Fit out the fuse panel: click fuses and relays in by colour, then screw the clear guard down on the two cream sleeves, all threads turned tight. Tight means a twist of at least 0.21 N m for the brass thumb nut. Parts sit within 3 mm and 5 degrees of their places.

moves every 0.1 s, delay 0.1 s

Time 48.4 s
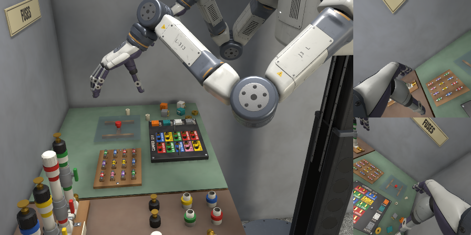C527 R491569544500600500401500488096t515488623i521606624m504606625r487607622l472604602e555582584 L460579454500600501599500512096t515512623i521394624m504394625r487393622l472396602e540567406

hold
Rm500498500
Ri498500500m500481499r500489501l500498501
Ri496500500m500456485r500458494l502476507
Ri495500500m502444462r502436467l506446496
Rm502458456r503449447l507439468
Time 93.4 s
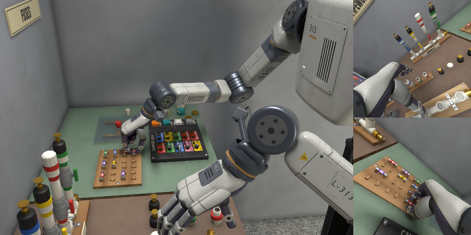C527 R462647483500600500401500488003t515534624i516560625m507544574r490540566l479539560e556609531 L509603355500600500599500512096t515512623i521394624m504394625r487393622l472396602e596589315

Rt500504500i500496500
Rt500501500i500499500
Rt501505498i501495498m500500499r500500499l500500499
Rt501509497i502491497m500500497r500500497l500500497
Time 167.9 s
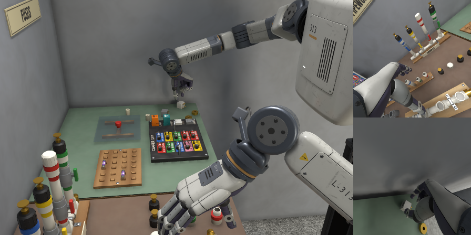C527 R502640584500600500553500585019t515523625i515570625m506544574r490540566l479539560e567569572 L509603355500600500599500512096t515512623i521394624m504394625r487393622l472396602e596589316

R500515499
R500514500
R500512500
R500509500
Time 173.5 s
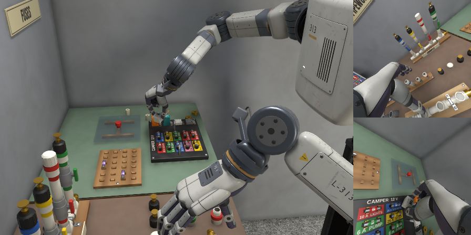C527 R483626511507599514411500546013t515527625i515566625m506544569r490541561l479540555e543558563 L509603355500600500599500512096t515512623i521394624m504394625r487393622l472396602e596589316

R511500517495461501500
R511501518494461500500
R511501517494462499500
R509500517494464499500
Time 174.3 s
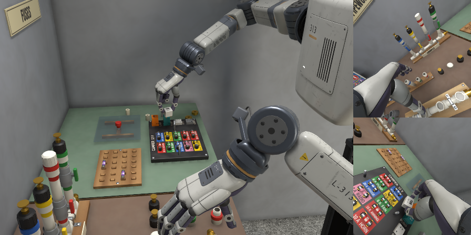C527 R490626522499600503411501454013t515527625i515566625m506544569r490541561l479540555e572546579 L509603355500600500599500512096t515512623i521394624m504394625r487393622l472396602e596589316

R506500512497472498500
R507502512497470497500
R507504512497468497500
R508507513497465496500
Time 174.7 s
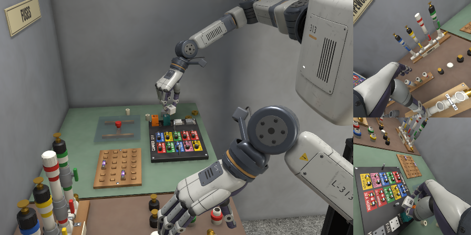C527 R493626527502600500433501426013t515527625i515566625m506544569r490541561l479540555e574545579 L509603355500600500599500512096t515512623i521394624m504394625r487393622l472396602e596589316

R509512514497462496500
R509518515497461495500e470512490
R509522515498461495500e466514487
R507521513499467496500e469512487
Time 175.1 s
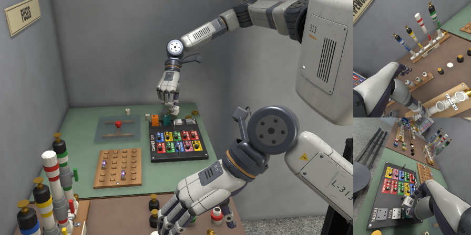C527 R496630533508600498474500403013t515527625i515566625m506544569r490541561l479540555e566548577 L509603355500600500599500512096t515512623i521394624m504394625r487393622l472396602e596589316

R507519510500473497500
R505512506501484498500
R502505503501493499500
hold
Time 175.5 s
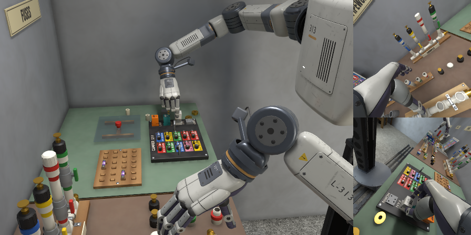C527 R499637537512599501510500401013t515527625i515566625m506544569r490541561l479540555e557553573 L509603355500600500599500512096t515512623i521394624m504394625r487393622l472396602e596589316

hold
hold
R499500500500499498500t500510498i501491498
R498501500499498497500t500515496i502486496m500500498r500501499l500500499
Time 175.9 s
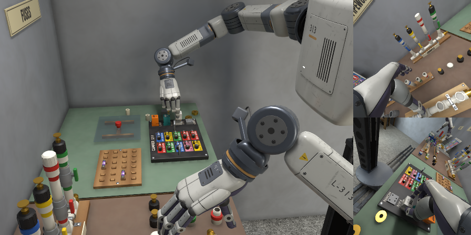C527 R499638537513599502511500401013t515527625i515566625m506544569r490541561l479540555e556553572 L509603355500600500599500512096t515512623i521394624m504394625r487393622l472396602e596589316

R498503500499498497500t501518495i503483495m500500497r500501497l500500498
R499504500t501518494i503482494m500500497
R501504501m500500497l500501498
R502503501r499501498l500501498
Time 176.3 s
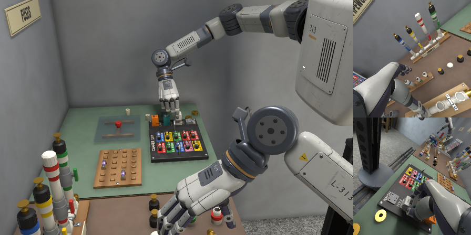C527 R498639537516599501513499401011t515529624i516566625m506544566r490542558l479540553e554554571 L509603355500600500599500512096t515512623i521394624m504394625r487393622l472396602e596589316

R501502499t502518495m500501498
R499502498
R498502499
R497502501
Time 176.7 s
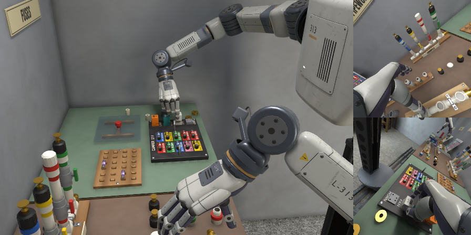C527 R499639537516599501513499401012t515528624i515565625m506545563r490543557l478541552e554554571 L509603355500600500599500512096t515512623i521394624m504394625r487393622l472396602e596589316

R499501502
R501501503
R502503502
R501504500
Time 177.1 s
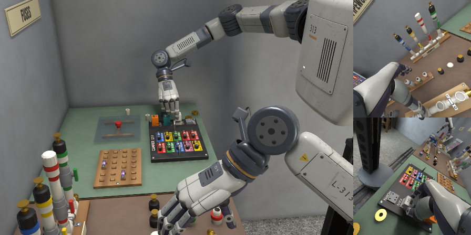C527 R498639537516599501513499401012t515529624i515566625m506545563r490543557l478541552e553554571 L509603355500600500599500512096t515512623i521394624m504394625r487393622l472396602e596589315

hold
R500505500
hold
hold
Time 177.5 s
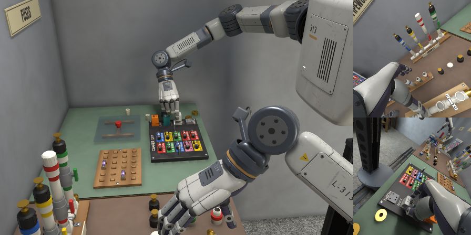C527 R498640537516599501513499401012t515529624i515566625m506545563r490543557l478541552e554555571 L509603355500600500599500512096t515512623i521394624m504394625r487393622l472396602e596589316

hold
R501508500t502528489i504472489
R501511500t505541480i508460480
R502514500t503542479i503459478
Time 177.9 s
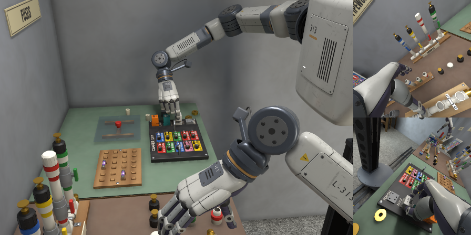C527 R498640537515599501513499401011t518528624i525564625m506545563r490543557l478541552e553555571 L509603355500600500599500512096t515512623i521394624m504394625r487393622l472396602e596589316

R503516501t502544478
R502516501t505542479r500500499
R500514500m500500499
hold
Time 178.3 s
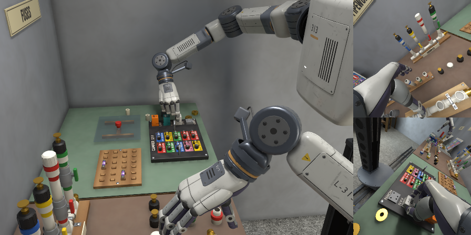C527 R499642537516599501513499401010t515530624i517566625m506545563r490543556l478541552e553556570 L510603355500600500599500512096t515512623i521394624m504394625r487393622l472396602e596589316

R500512500
R500505500
R500499500
R499498500
hold
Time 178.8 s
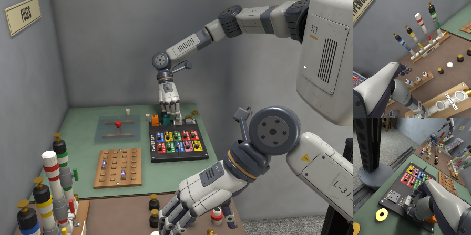C527 R499641537516599501513499401010t515530624i517566625m506545562r490543556l478541551e553556570 L510603355500600500599500512096t515512623i521394624m504394625r487393622l472396602e596589316

hold
R499499499
hold
Rt503523492i503477492
Rt500501500i500500501
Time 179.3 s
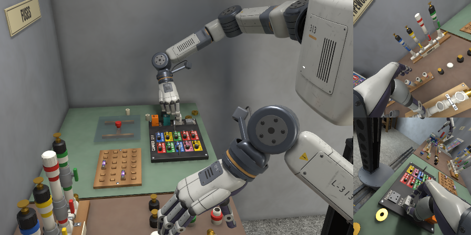C527 R499641537516599501513499401011t515530624i517566625m506545562r490543556l478541551e553556570 L509603355500600500599500512096t515512623i521394624m504394625r487393622l472396602e596589315

Rt500498500i500502500
Rt500496500i499504500
Rt500490499i499508499m500499503r500499502l500499502
Rt500490500i499508500m500499507r501497503l500499504
Rt500494500i499503500m500498507r500498506l500499503
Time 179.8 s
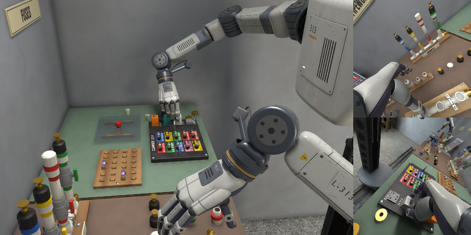C527 R498641537516599501513499401018t515524624i517571626m506544563r490542557l478541552e553555570 L509603355500600500599500512096t515512623i521394624m504394625r487393622l472396602e596589315

Rt500499501m500499507r500499504l501499505
R501495500m500500505l501499504
R501485501i499499500m500501504r500500502l501499504
R501482501t500501500r500500502
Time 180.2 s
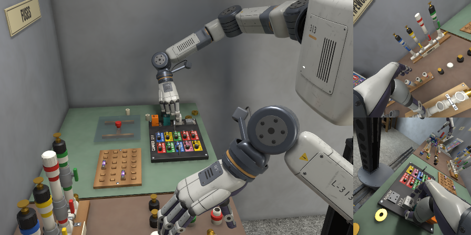C527 R498641537516599501513499401025t515519625i516574626m506543572r490540562l478539557e553555570 L509603355500600500599500512096t515512623i521394624m504394625r487393622l472396602e596589316

R501487500r500500502
R500496500r500500502
Rr500500502
hold
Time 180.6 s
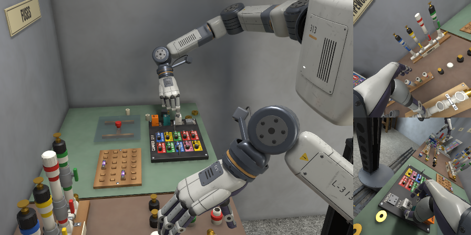C527 R499636537516599501513499401024t515519625i515574626m506544574r490540564l479539559e555553572 L509603355500600500599500512096t515512623i521394624m504394625r487393622l472396602e596589316

hold
hold
Re503508500
Re505514500
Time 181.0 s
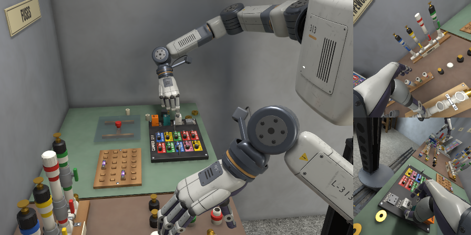C527 R499636537516599501513499401024t515520625i515574626m506544574r490540566l479539559e555553572 L509603355500600500599500512096t515512623i521394624m504394625r487393622l472396602e596589316

Re507516500
R500500500e507514500
Re506516499
Re506515499
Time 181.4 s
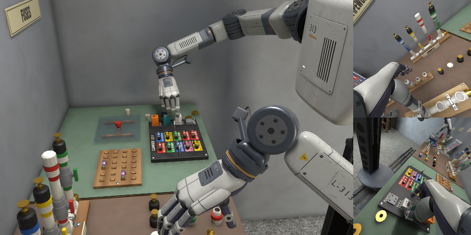C527 R499636537516599501513499401024t515520625i515574626m506544574r490540566l479539559e557559572 L509603355500600500599500512096t515512623i521394624m504394625r487393622l472396602e596589316

Re506517498
Re506518497
Re506520496
Re505520495
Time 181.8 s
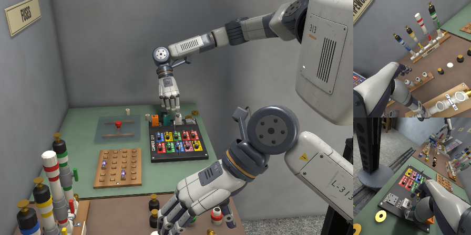C527 R499636537516599501513499401024t515520625i515574626m506544574r490540566l479539559e560565571 L509603355500600500599500512096t515512623i521394624m504394625r487393622l472396602e596589316

Re505521494
Re505522493
Re504524491
Re504525490
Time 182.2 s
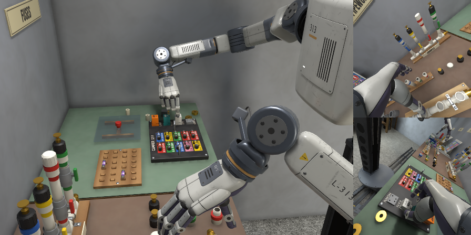C527 R499636537516599501513499401024t515520625i515574626m506544574r490540566l479539559e562573569 L509603355500600500599500512096t515512623i521394624m504394625r487393622l472396602e596589316

Re503527487
R500500500501500500500e502528485
Re501528483
Re500528481
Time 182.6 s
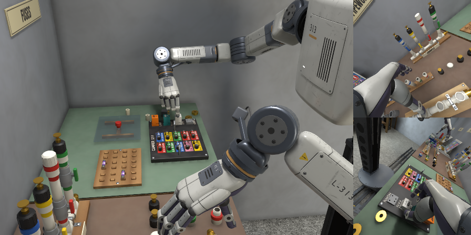C527 R499636537516599501513499401024t515520625i515574626m506544574r490540566l479539559e564583564 L509603355500600500599500512096t515512623i521394624m504394625r487393622l472396602e596589316

Re498527480
hold
hold
hold
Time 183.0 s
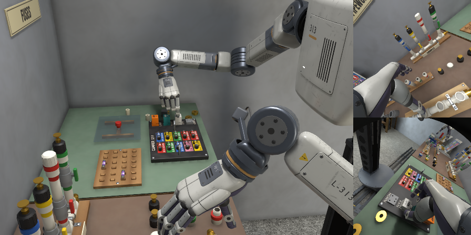C527 R499636537516599501513499401024t515520625i515574626m506544574r490540566l479539559e564592558 L509603355500600500599500512096t515512623i521394624m504394625r487393622l472396602e596589316

R500500501500501500500t500501500i500499500
R498499503500509500500e507496506
R497498505500519501500
R496497508500529502500e525496513
R496498509500535502500
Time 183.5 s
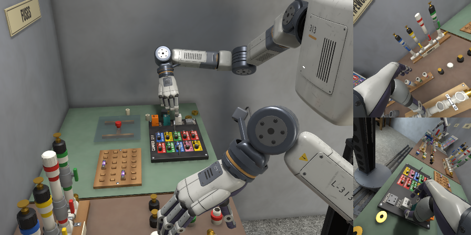C527 R498635538516599500502500400023t515520625i515573626m506544574r490540566l479539559e566591560 L509603355500600500599500512096t515512623i521394624m504394625r487393622l472396602e596589316

R495497511501539502500
R495498510501539502500
R495499511501539502500
R495500510501539502500
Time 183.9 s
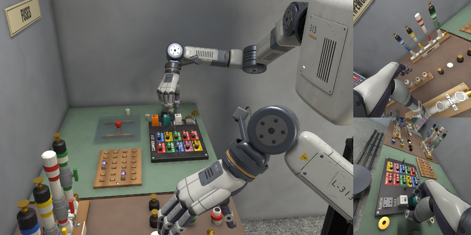C527 R496635542512599494456500410023t515520625i515573626m506544574r490540566l479539559e578592563 L509603355500600500599500512096t515512623i521394624m504394625r487393622l472396602e596589316

R495500510501539502500
R495500509501539501500
R495500509502539501500e523513490
R495500509502539501500e519515487
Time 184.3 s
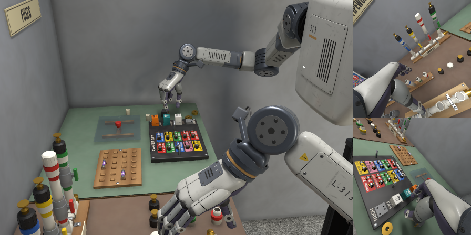C527 R494634546506599491417499444023t515520625i515573626m506544574r490540566l479539559e590595562 L509603355500600500599500512096t515512623i521394624m504394625r487393622l472396602e596589316

R494500509502538501500e514516485
R494500510502539500500e508517483
R494500510502539500500e502519480
R495500509502539500500e496522477
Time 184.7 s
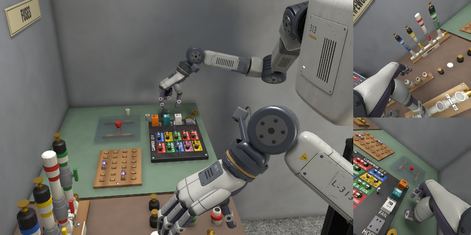C527 R492634549500600491400500491023t515520625i515573626m506544574r490540566l479539559e596600557 L509603355500600500599500512096t515512623i521394624m504394625r487393622l472396602e596589316

R494500509502539500500e489524472
R494500509502539499500e481526467
R494500509502539499500e475523466
R494501509502539498500
